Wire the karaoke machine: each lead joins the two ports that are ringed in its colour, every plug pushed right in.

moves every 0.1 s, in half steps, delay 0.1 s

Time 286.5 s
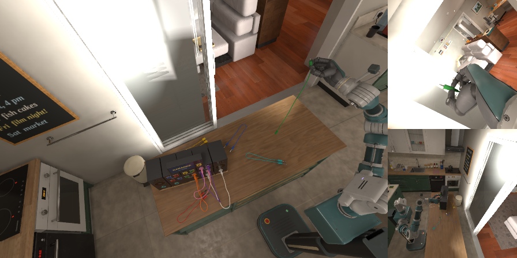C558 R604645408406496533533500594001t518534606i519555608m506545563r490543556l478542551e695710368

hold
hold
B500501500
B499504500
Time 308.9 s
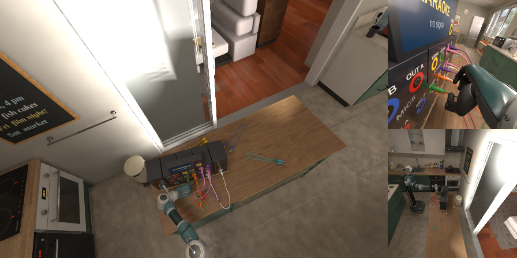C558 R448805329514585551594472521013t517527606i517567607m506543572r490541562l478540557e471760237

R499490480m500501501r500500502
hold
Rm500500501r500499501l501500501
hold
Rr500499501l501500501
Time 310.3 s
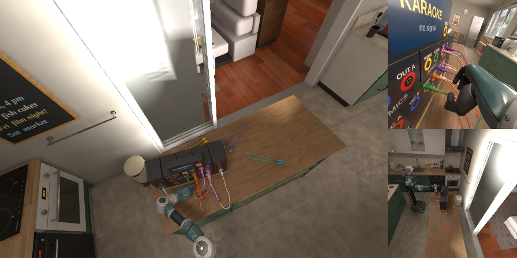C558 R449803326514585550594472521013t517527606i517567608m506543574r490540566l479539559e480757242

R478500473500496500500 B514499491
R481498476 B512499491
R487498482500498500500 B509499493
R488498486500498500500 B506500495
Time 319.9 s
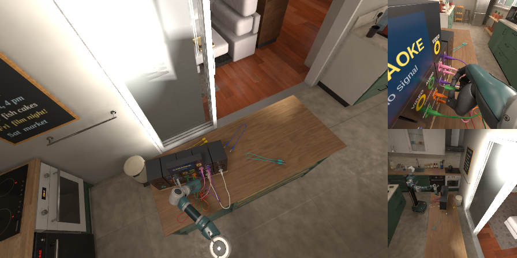C558 R461793335489585552598500520001t518534607i520555609m506545563r490543556l478542551e497750243

hold
hold
hold
hold
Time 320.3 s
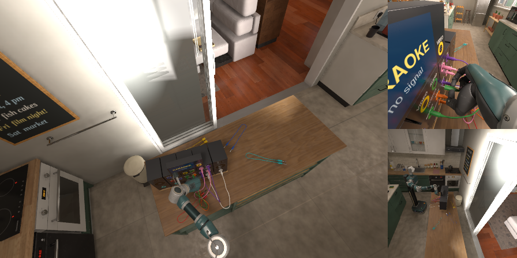C558 R461793336489585552598500520001t518534607i520555609m506545563r490543556l478542551e496750243

hold
hold
hold
R497498499
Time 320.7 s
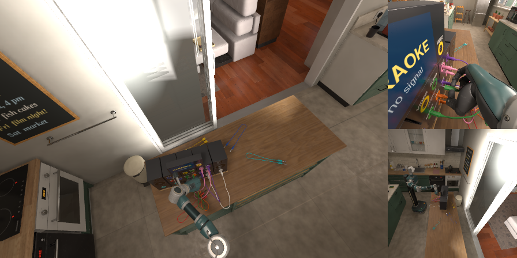C558 R461793336489585552598500520001t518534607i520555609m506545563r490543556l478542551e496750243

R496496502497502499500
R496494504495504498500
R496492506495504498500
R495494507496502500500
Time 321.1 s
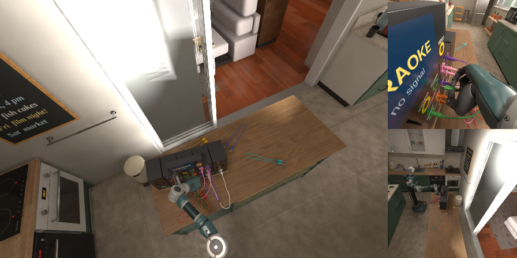C558 R461793337490586551598500519001t518534607i520555609m506545563r490543556l478542551e494750244

R496496506
R496498506
R496498506
R495498507
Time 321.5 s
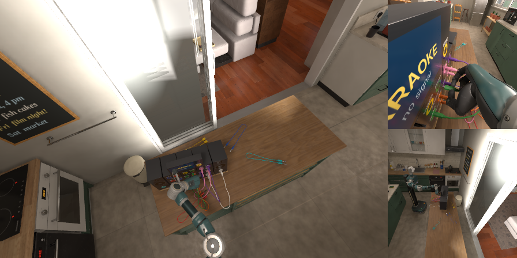C558 R461793339491587549598500518001t518534607i520555609m506545563r490543556l478542551e491750245

R496498506
R496498506
R495498507t501508496i500492495
Rt502510495i500490494
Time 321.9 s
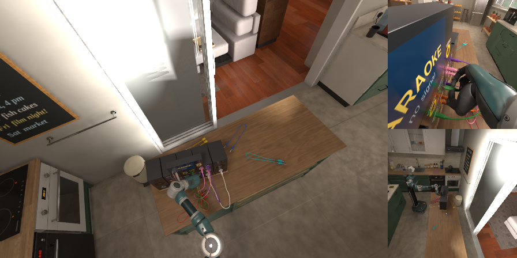C558 R460792341491587549598500518001t517534607i520555609m506545563r490543556l478542551e489750245

R497500495t503512494i501488493
hold
hold
hold
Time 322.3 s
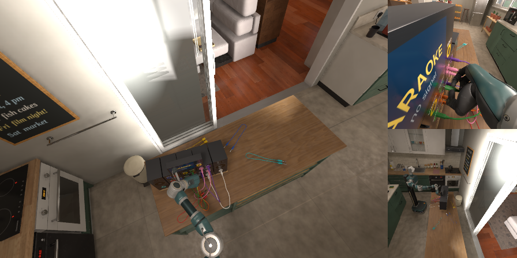C558 R460793341491587549598500518001t517534606i520555609m506545563r490543556l478542551e489750245

R496496497
hold
hold
Rt502513493i500487491
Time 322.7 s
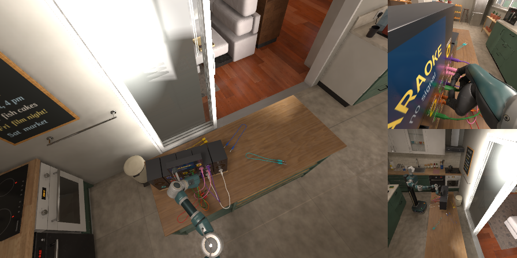C558 R460793341491587549598500518001t517534607i521555609m506545563r490543556l478542551e489750245

hold
Rt503515492i501486490
Rt503515491i502485490
hold
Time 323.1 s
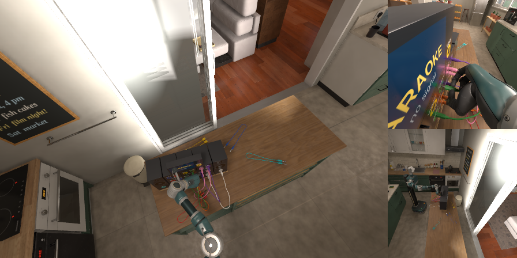C558 R460793341491587549598500518001t517535607i520555609m506545563r490543556l478542551e489750245

hold
hold
hold
hold
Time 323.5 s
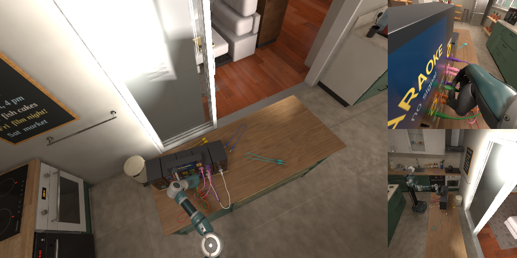C558 R460793341491587549598500518001t517535606i519555609m506545563r490543556l478542551e489750245

hold
hold
hold
hold
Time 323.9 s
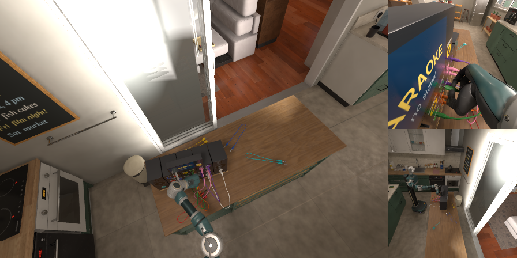C558 R460793341491587549598500518001t517535606i519555609m506545563r490543556l478542551e489750245

hold
Rt503519489i504482487
R499498498t504524484i505478482
R499496498
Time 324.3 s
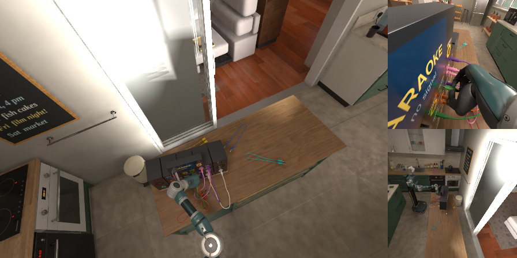C558 R460793341491587549598500518000t517535606i519555609m506545563r490543556l478542551e489750245

R497496499t505525483i506477481
R498496501
R496496504502502499500
R496496509
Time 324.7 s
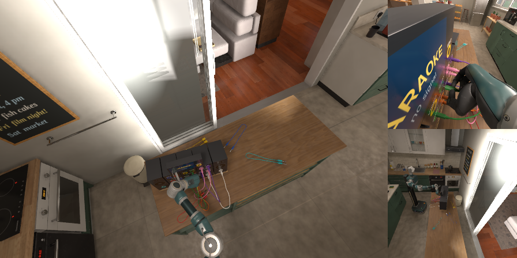C558 R460792341491587549598500518000t517535607i519555609m506545563r490543556l478542551e489750245

R495498512500504500500
R496498511
R496498509500504500500
R495498512
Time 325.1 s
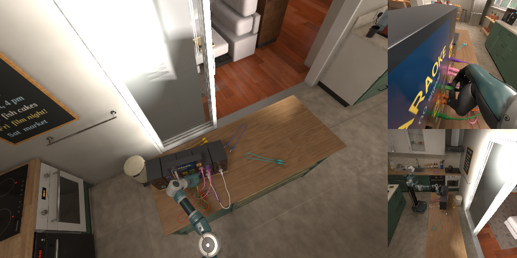C558 R460792342492587549599500516000t516535606i518555609m506545563r490543556l478542551e486750246

R494498514502504499500
R494498514
R496500513
hold
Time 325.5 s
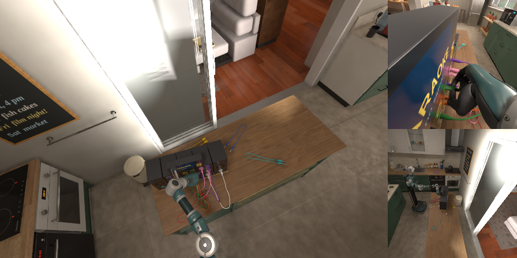C558 R459792344493587550599499514000t515535606i518555609m506545563r490543556l478542551e482751247

R497498508501500502500
hold
hold
R496500502t504516491i504484490
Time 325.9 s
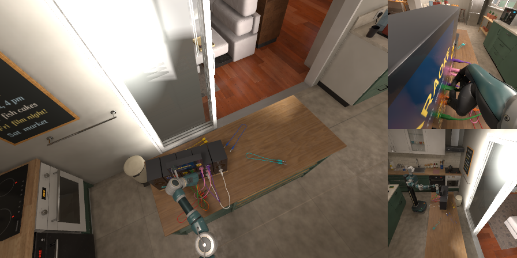C558 R459792344493587549599500514000t515535606i518555609m506545563r490543556l478542551e482751247

R497500499t501503499i501497499
R496500497t500499500i500501500
Rt500498500i500502500
R496496497t500498500i499502500
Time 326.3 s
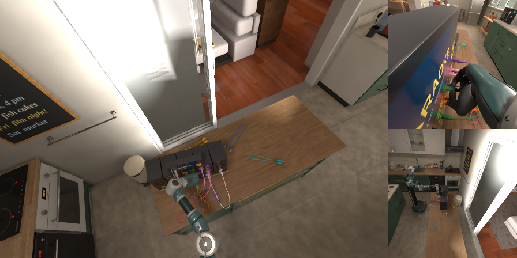C558 R459792344493586550599500514001t515534606i519557609m506545563r490543556l478542551e483750247

R498488492t500497500i499502500
R503474479t501493501i499509499m500499503r500499502l500499502
R506466463t501493500i499510499m500499506r500499504l500499503
R512460449t502497500i499506499r500497505l501498506
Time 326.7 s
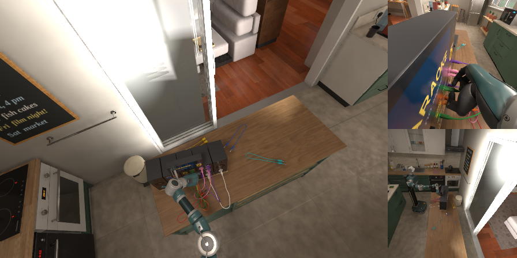C558 R459789342493586550599500514010t515529607i518563608m506544564r490542557l478541552e485749246

R513462442m500500506r500499506l500499504
R511470450m500500506l500500503
R507478465r500501503l500500502
R502490481r500500502
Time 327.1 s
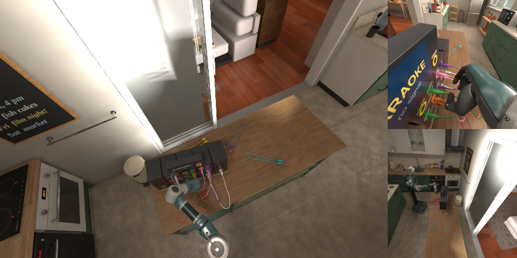C558 R462783332493586550599500514013t517527606i517567608m506544573r490541563l478540557e496745243

hold
Rr500499501l501500501
Rr500500501
hold
R508494498500504500500l500499501
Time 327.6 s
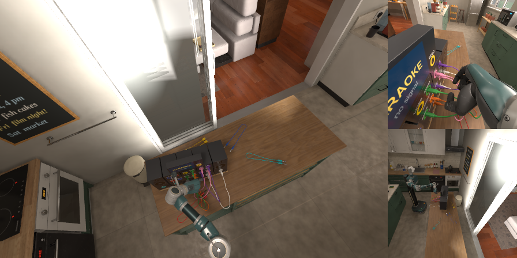C558 R463782331493587550599500514013t517527606i517567608m506544574r490540565l479540559e497744242

R536488500502510504500
R576482504504518509500
R620474502506526513500
R659468496510536515500e567508469
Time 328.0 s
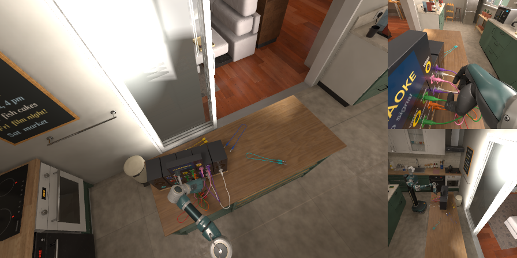C558 R470780331494586551600502508013t517527606i517567608m506544574r490541566l479539560e501744241

R691464484511544517500m500500501e579512456
R716466467513548518500e585514451
R733464448514552520500e590512434
R740470424517556521500e590514426
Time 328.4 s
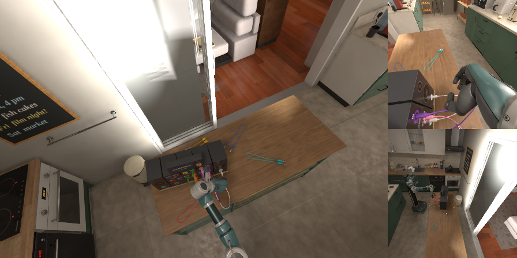C558 R508773330500581558597515480013t517527606i517567608m506544574r490541566l479539560e517746232

R735474406517556521500e582514418
R719480392515554517500e571514419
R695486384513550516500e559516426
R664492386512544514500
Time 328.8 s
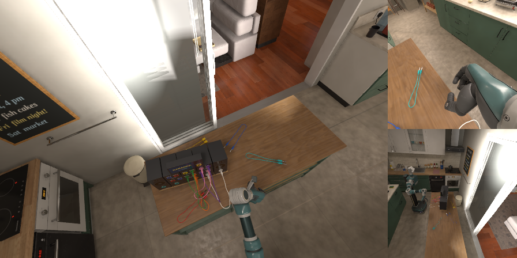C558 R557768312512575565579532448013t517527606i517567608m506544574r490541566l479539560e534748215

R630496399510536511500
R594496419508528507500
R555498445504518504500
R522500473503510501500
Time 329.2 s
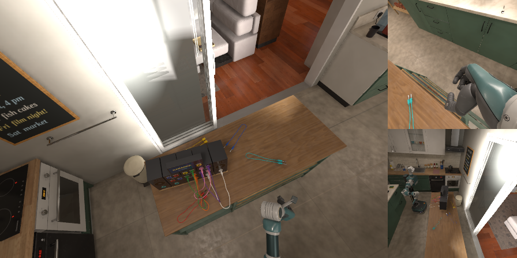C558 R587767292523572566559543432013t517527606i517567608m506544574r490541566l479539560e543750202

hold
hold
hold
R498498496
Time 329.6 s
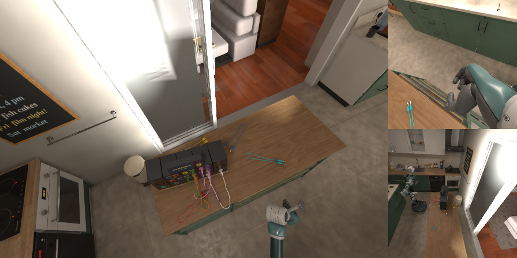C558 R590767289525571565556544430013t517527606i517567608m506544574r490541566l479539560e544751200

R498492496
R498482496e498486505
R496468497e499468503
R496454497e499454503
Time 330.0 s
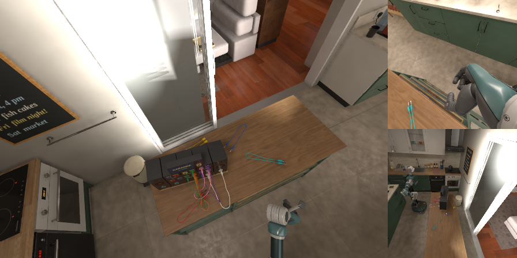C558 R590765289526571565556544430013t517527606i517567608m506544574r490541566l479539560e544750201

R496444497e498450505
R498440496e496448506
R498442496e496448506
R498452496e498456505
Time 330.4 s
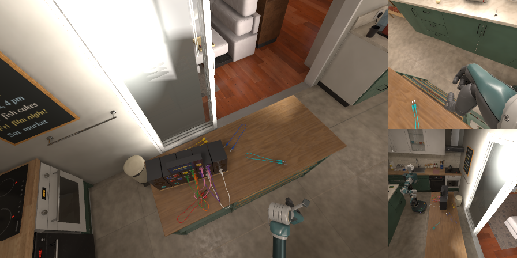C558 R590753289526571565556544430013t517527606i517567608m506544574r490541566l479539560e543740201

R496454497e498458505
R496456497e499456503
R496452497e499452503
R498452496e499452503
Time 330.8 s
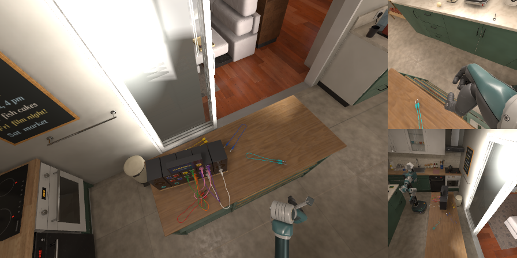C558 R590744289526571565556544430013t517527606i517567608m506544574r490541566l479539560e543731201

R498448496e497452504
R496454497e497456504
R496460497e499462503
R496472497e502464499
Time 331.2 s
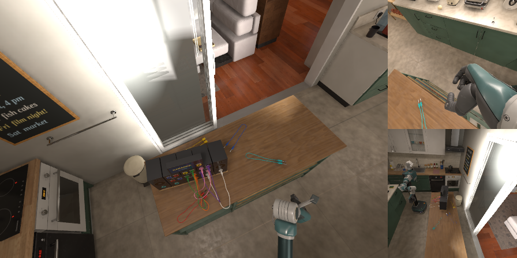C558 R590735289526571565556544430013t517527606i517567608m506544574r490541566l479539560e543721201

R498484496
hold
hold
hold
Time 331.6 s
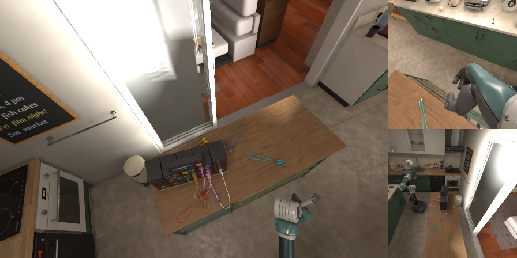C558 R590732289526571565556544430013t517527606i517567608m506544574r490541566l479539560e544716201

R496496496
hold
B502502500
B507506500
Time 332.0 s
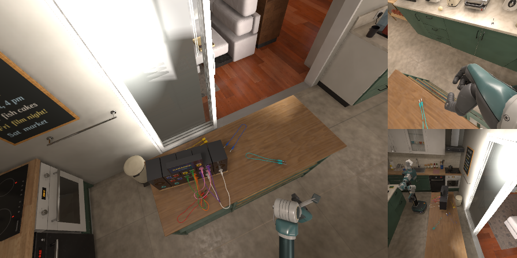C558 R590732289526571565556544430013t517527606i517567608m506544574r490541566l479539560e544716200

B513513500
B519519501
B525524502
B530529502
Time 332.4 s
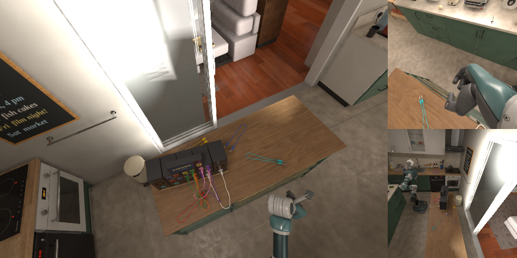C558 R584732294525571565556544430013t517527606i517567608m506544574r490541566l479539560e539716204

B535534502
B539538502
B543542503
B547545503
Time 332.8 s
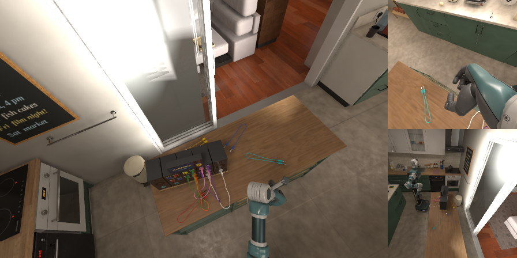C558 R566732307525571565557544430013t517527606i517567608m506544574r490541566l479539560e523716217

B550548503
B552550502
B553552503
B554552503
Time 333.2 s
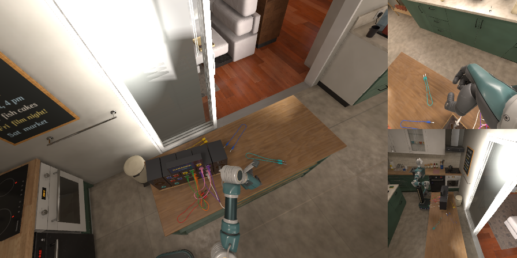C558 R542732326525571566557544431013t517527606i517567608m506544574r490541566l479539560e500716234

B554552503
B554552503
B552551503
B551549503
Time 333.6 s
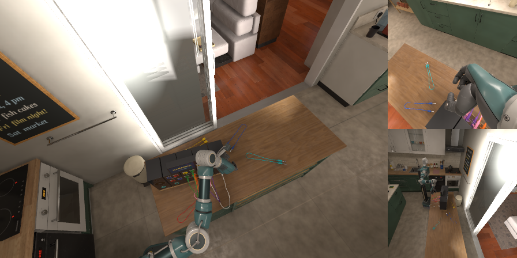C558 R516732346524571566558544431013t517527606i517567608m506544574r490541566l479539560e475716253

B548547502
B545544502
B541540502
B538536502
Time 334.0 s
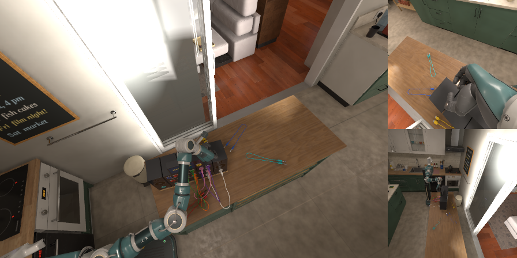C558 R492732362524571566558544432013t517527606i517567608m506544574r490541566l479539560e452716270

B533532502
B528527502
B522521502
B516516501
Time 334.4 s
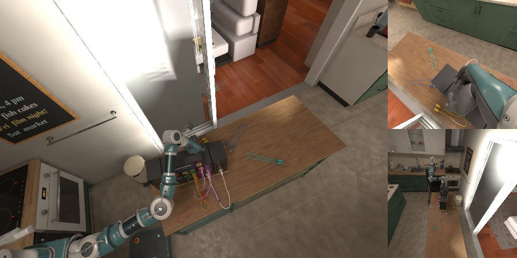C558 R476732374523571566559544432013t517527606i517567608m506544574r490541566l479539560e435716282

B510510500
B505505500
B504500500
B508499500
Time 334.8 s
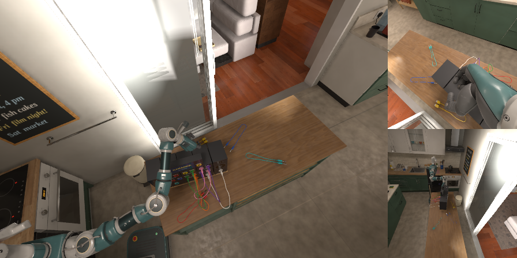C558 R472732377523571566559544432013t517527606i517567608m506544574r490541566l479539560e430716286

B515499501
B522499502
B528498502
B534498502
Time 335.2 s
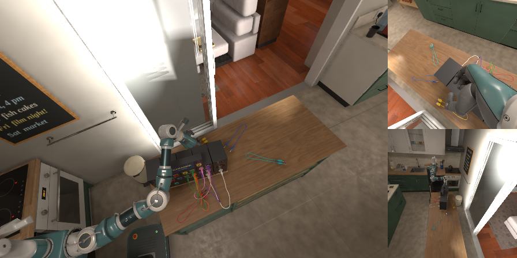C558 R471732383523571566559544432013t517527606i517567608m506544574r490541566l479539560e429716292

B540498502
B544498503
B548497503
B551496503
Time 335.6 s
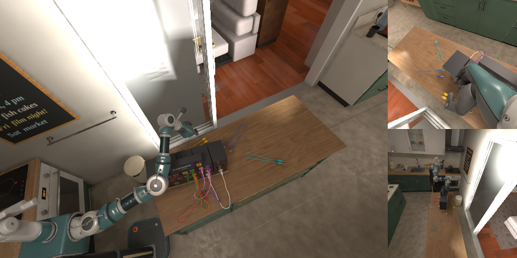C558 R468732401522571566560544433013t517527606i517567608m506544574r490541566l479539560e426716308

B554496503
B555496504
B556497504
B557497504
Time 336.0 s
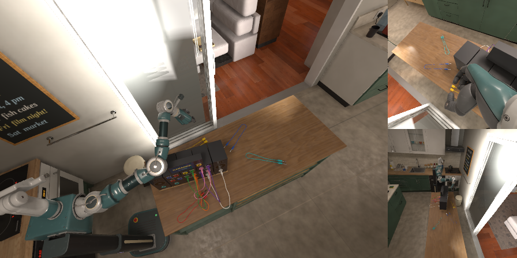C558 R463732425522571567560544433013t517527606i517567608m506544574r490541566l479539560e423716331

B557496503
B556496504
B554496504
B552497503
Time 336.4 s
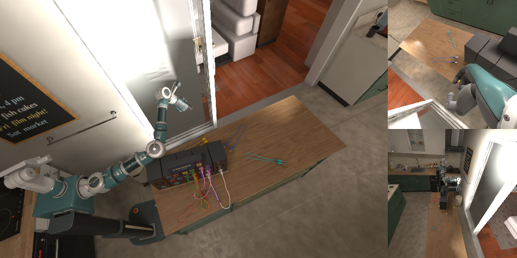C558 R458732450521571567561544434013t517527606i517567608m506544574r490541566l479539560e419716355

B548497503
B544497503
B539497503
B535498502
